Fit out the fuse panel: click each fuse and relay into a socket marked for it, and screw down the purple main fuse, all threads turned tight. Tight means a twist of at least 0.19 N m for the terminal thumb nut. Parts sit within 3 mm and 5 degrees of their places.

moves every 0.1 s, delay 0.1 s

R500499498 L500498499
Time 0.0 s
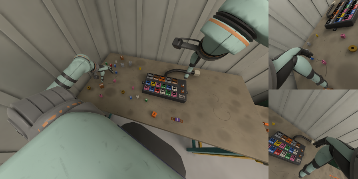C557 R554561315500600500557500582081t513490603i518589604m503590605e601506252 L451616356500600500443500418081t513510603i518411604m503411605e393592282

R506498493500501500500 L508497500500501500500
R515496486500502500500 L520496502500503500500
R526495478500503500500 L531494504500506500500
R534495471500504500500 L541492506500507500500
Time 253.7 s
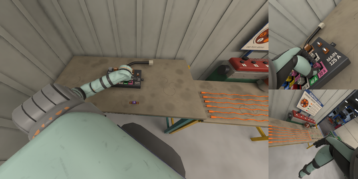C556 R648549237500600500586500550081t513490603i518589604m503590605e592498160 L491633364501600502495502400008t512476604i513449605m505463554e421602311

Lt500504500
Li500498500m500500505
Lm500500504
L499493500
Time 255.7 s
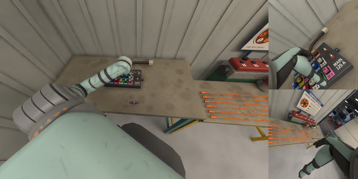C556 R648549237500600500586500550081t513490603i518589604m503590605e592498160 L491619364501600502495502400081t513509604i517412604m503418606e423600315

Lm500494500
hold
hold
L501500490t500494501i500505501m500502500
L503501478t500488501i500510501m500508500
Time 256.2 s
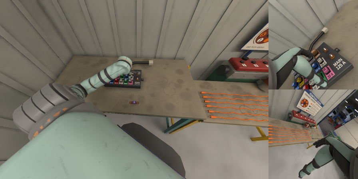C556 R648549237500600500586500550081t513490603i518589604m503590605e592498160 L491619364501600502495502400081t513510603i517411604m503410605e423600315

L505503469t499485501i500514501m500512500
L506504463500499500500t499487500i500512500m500512500
L506506459499499501500t500488500i500511500m500512500
L507509457t500494500i500511500m500512500
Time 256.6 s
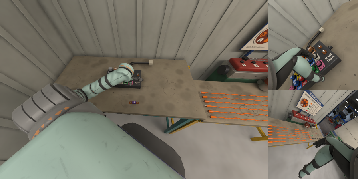C556 R648549237500600500586500550081t513490603i518589604m503590605e592498160 L494621351501600502496502400060t513496605i517425606m503422605e425606310

L507515459t500493500i500504500m500511500e504514477
L506520462i500504500m500505500e499510480
L504521468499500500500t500495500i500504500e498508483
L503519473t501481496i500515497m500506498e499506486
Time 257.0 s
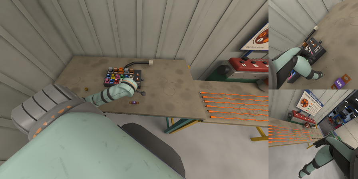C556 R648549237500600500586500550081t513490603i518589604m503590605e592498161 L497628333500600502496502400040t513487605i517434606m503434606e427612300

L503514479499500500500t500497499i500503499m500502499e500504489
L502510485t500504500i500496500e500502492
L501505492m500498501e500501496
Le500500499
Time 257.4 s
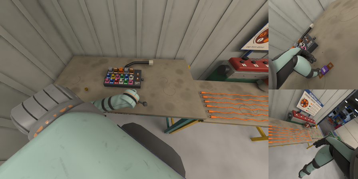C556 R648549237500600500586500550081t513490603i518589604m503590605e592498161 L499635323500600501496501400029t513480603i517440604m503437604e426614295

hold
hold
hold
L499511500t500497500i500502500m500503500
L499523500500501500500t500495500i500504500m500505500
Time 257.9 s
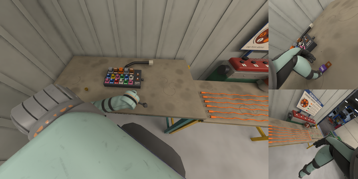C556 R648549237500600500586500550081t513490603i518589604m503590605e592498160 L499635323500600500496500400037t513485604i517436605m503435605e426614294

L499522500i500504500m500505500e492492511
L499515500t500496500i500504500m500505500e496495508
L499507500499500500500t500497500i500504500m500505500e498498503
L499501500t500497500i500504500m500505500
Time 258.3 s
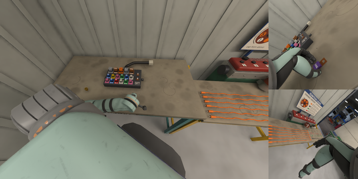C556 R648549237500600500586500550081t513490603i518589604m503590605e592498160 L499644323500600500495500400028t513481604i517440605m504441605e423612298

Lt500497500i500504500m500505500
Lt500497500i500504500m500505500
Lt500497500i500504500m500505500
Lt500496500i500504500m500505500
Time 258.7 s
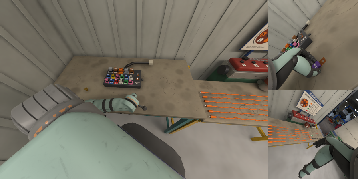C556 R648549237500600500586500550081t513490603i518589604m503590605e592498161 L499645323500600500495500400019t513478604i517445605m504447605e423611298

Lt500501500i500504500m500500499
L499498500i500504500
L499490500t500495499i500502499m500503499
L500481500500501500500t501488497i500504498m500505499
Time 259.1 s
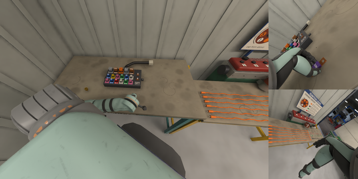C556 R648549237500600500586500550081t513490603i518589604m503590605e592498160 L499645323500600500495500400017t513478605i517448605m503448605e423611298

L500475501500504500500t501484496i500506498m500506499
L500472503500508500500m500506498e500496508
L500474507500513500500e494487521
L501478512500516500500i500508497e489479529
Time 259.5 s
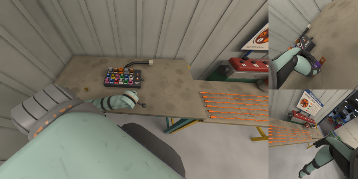C556 R648549237500600500586500550081t513490603i518589604m503590605e592498161 L499635323500600500489500401014t513476604i518448605m503449606e424612299

L501482516500518500500
L501485519500518500500
L502489521500518500500
L502491522500518499500
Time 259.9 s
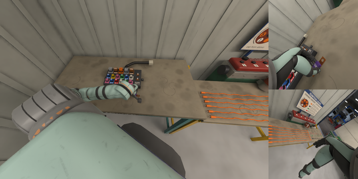C556 R648549237500600500586500550081t513490603i518589604m503590605e592498160 L500627330499600500463500407014t513476604i518449605m503449606e418600312

L502493523500518499500
L502495523500518500500
L503496523500518500500
L503497523500518499500
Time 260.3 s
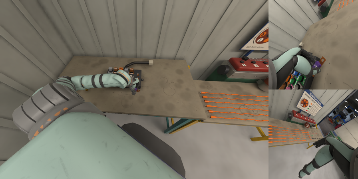C556 R648549237500600500586500550081t513490603i518589604m503590605e592498160 L501625340499600500438499421014t513476604i518449605m503449606e412587320

L503498523500518499500
L502498523500518499500
L502498523500518500500i499507498m501507497
L503499523500518500500
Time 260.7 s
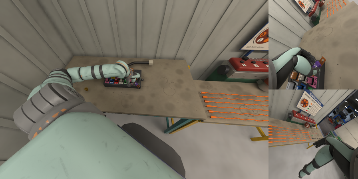C556 R648549237500600500586500550081t513490603i518589604m503590605e592498160 L502624351500600500419500441014t513476604i518449605m503449606e411578324

L503499523500518500500
L502498523501518499500
L502498523501518499500
L503498523500518500500
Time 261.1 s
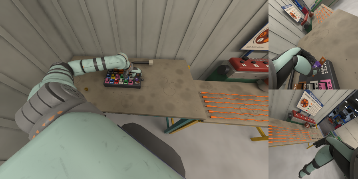C556 R648549237500600500586500550081t513490603i518589604m503590605e592498160 L504624361500600500406500466014t513476604i517449605m504449606e414574329

L503500522500518500500
L502502522501518500500
L502505520501517500500
L502507515501515500500
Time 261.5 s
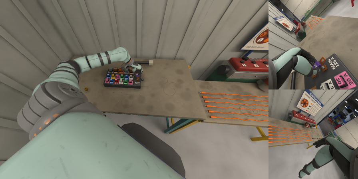C556 R648549237500600500586500550081t513490603i518589604m503590605e592498160 L505625372500600500400500493014t513476604i517449605m504449606e421575333

L501504508501509500500
hold
hold
hold
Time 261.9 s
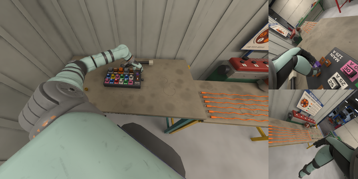C556 R648549237500600500586500550081t513490603i518589604m503590605e591498160 L506627376500600500400500508014t513476604i517449605m504449606e427577335

hold
hold
L500500498504505499500
L500501497507510497500
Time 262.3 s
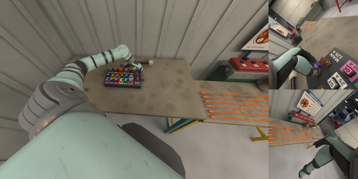C556 R648549237500600500586500550081t513490603i518589604m503590605e592498160 L506627376500600500400500507014t513476604i517449605m504449606e427577335

L499502497505507498500
L499502498
L499502499
L500502500
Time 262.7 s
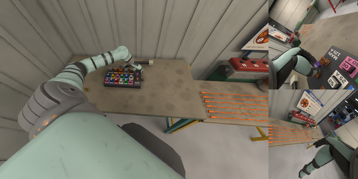C556 R648549237500600500586500550081t513490603i518589604m503590605e592498160 L506629376503600507401501517014t513476604i517449605m504449606e426579334

L500502499
L499502499
Lt500487496i500506498m500508496
hold
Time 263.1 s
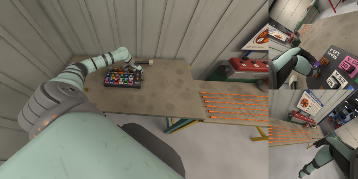C556 R648549237500600500586500550081t513490603i518589604m503590605e592498160 L506630376503600507401501517014t513476604i517449605m504450606e426579334

L499499499
hold
L499500499
L499503499
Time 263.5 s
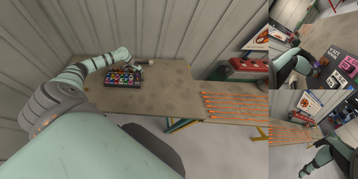C556 R648549237500600500586500550081t513490603i518589604m503590605e592498160 L506630376503600507401501517014t513476604i517449605m503450605e426580334

L499505499
L499505499
L499505500
L499503500
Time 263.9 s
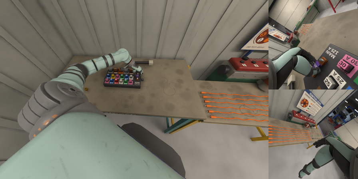C556 R648549237500600500586500550081t513490603i518589604m503590605e592498160 L506633376503600507401501517014t513476604i517448605m503450605e427581333

L499501499
L499500499
hold
hold
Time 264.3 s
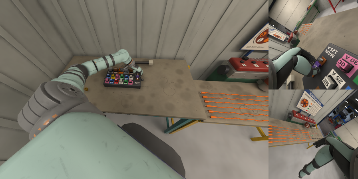C556 R648549237500600500586500550081t513490603i518589604m503590605e592498160 L506634376503600507401501517015t513476604i517448605m503449605e427581333

Lt500494498i500503499m500504498
Lt500501500i500501500m500501500
Li500499500m500499500
Lt500501500i500498500m500498500
Lt500502500i500498500m500498500
Lt500503500i500497500m500497500
L499498499t500508500i500492500m500490500
Lt500511500i500487500m500486500
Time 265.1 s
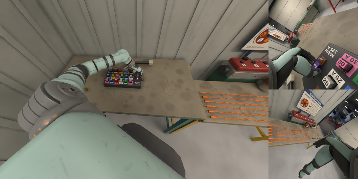C556 R648549237500600500586500550081t513490603i518589604m503590605e592498160 L506634376503600507401501517022t513479604i518445605m503446605e427581333

Lt500508500m500488500
hold
hold
hold
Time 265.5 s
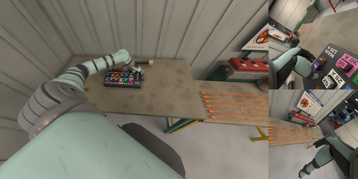C556 R648549237500600500586500550081t513490603i518589604m503590605e592498160 L506634376503600507401501517043t513489604i518433605m503432605e427581333

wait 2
L499492500
L499480499
L494474498500495500500
L487475497500488500500
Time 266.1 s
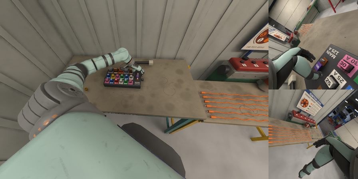C556 R648549237500600500586500550081t513490603i518589604m503590605e592498160 L506630376503600507401501517044t513489604i518433605m503432605e426579333

L480481496500484500500
L474490495499482500500
L471496495499482499500
L471498494499482499500
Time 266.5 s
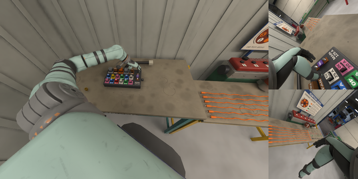C556 R648549237500600500586500550081t513490603i518589604m503590605e592498160 L497622375501600507400501494044t513489604i518432605m503432605e415572330

L471499494499482500500
L471499495500483501500e477485484
L471499495500482500500
L471499494499482500500
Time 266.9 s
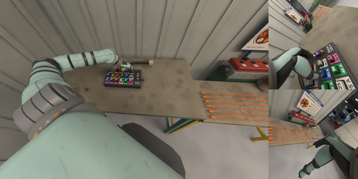C556 R648549237500600500586500550081t513490603i518589604m503590605e592498160 L485622372499600507406501467044t513489604i518432605m503432605e403565323

L471498494499482500500
L471498495500482500500
L471499495500482500500
L472499494500482500500
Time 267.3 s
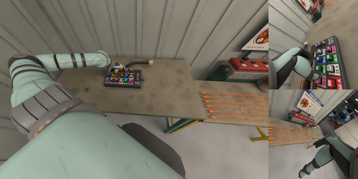C556 R648549237500600500586500550081t513490603i518589604m503590605e592498160 L472622370498600506419502441044t513489604i518432605m503432605e395555317

L472499494499482500500
L471499495499482500500e488493483
L471499495500482500500e487499481
L470499495500482501500e487504479
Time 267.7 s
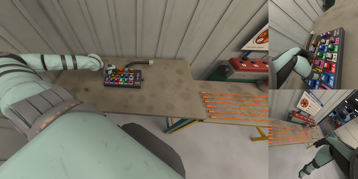C556 R648549237500600500586500550081t513490603i518589604m503590605e592498160 L459622368497600504438501421044t513489604i518432605m503432605e390550309

L471499495500482501500e488506479
L471498495500482500500e489507478
L472499495500482500500
L471499495500482500500
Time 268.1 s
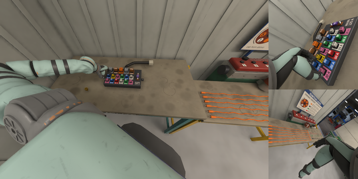C556 R648549237500600500586500550081t513490603i518589604m503590605e592498160 L446622366497600503462501407044t513489604i518432605m503432605e385552300

L471499495500482500500
L472499494499482500500
L472500494499482500500
L472500495500482501500
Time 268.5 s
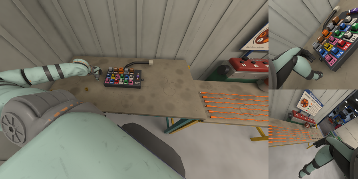C556 R648549237500600500586500550081t513490603i518589604m503590605e592498160 L433622363497600501490501401044t513489604i518432605m503432605e381555290

L472501496500482501500
L472502495500482500500
L472502495500482500500
L472502496500482500500
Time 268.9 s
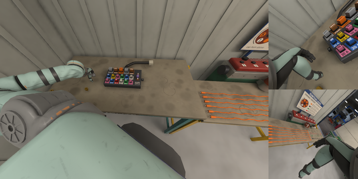C556 R648549237500600500586500550081t513490603i518589604m503590605e592498160 L420623361497600500518501402044t513489604i518432605m503432605e380558283

L472503495500482500500
L472504495500482500500
L472503496500483500500
L472503495500483501500
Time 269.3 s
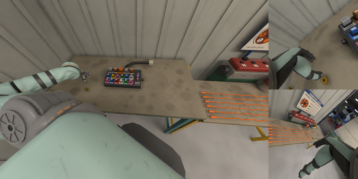C556 R648549237500600500586500550081t513490603i518589604m503590605e592498161 L407625359498600499545500410044t513489604i518432605m503432605e379561278

L472503495500482501500e500503496
L472503496500482500500e500501498
L472502496500482500500
L472502495500482500500
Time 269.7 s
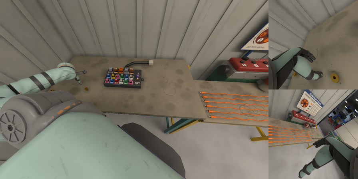C556 R648549237500600500586500550081t513490603i518589604m503590605e592498161 L394627357498600499567500426044t513489604i518432605m503432605e379562275

L472503495500482500500
L472503495500482501500
L472503495501482501500
L472503495501482500500
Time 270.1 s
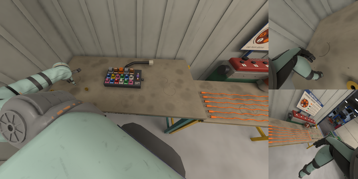C556 R648549237500600500586500550081t513490603i518589604m503590605e592498161 L381629355499600498585500448044t513489604i518432605m503432605e379564274

L472503495500482500500
L472502496500482501500
L473502496500482501500
L473503495500482500500
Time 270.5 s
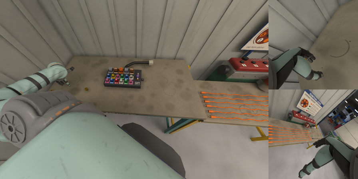C556 R648549237500600500586500550081t513490603i518589604m503590605e592498161 L368630353500600499596500474044t513489604i518432605m503432605e380566275

L472503495501482500500
L472502495500483501500
L472502496500483501500
L472502496501482501500
